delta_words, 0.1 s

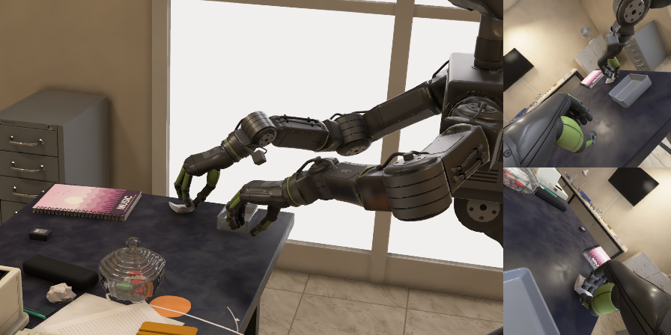R -104 734 1748, -25 97 3, -93 -24 -27, 1, tips 15 40 123, 21 56 125, 4 57 124, -12 53 122, -27 54 109. L 21 692 1537, -33 93 17, 82 37 -43, 19, tips 15 -30 124, 21 -64 125, 4 -64 126, -12 -64 121, -27 -66 109. Camera 756, 1 35 94, 100 -4 0

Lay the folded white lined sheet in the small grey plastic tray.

R right 1 up 5 close 1t500504499i500497499m500498500r500498500l500499500 L open 1t500501501i500499500m500500500r500500500l500500500
